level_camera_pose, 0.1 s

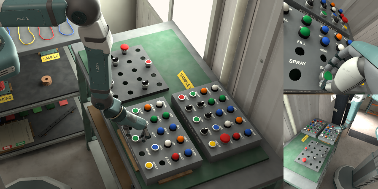R 3 1198 929, 0 100 0, 99 0 -12, 23, tips 15 28 124, 21 65 125, 4 66 125. Camera 1276, 2 72 69, 100 -2 0
R501799482500600500599500488023t500500500i500500500m500500500

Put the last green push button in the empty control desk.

R501798482500600500599500488029t500496500i500504500m500505500
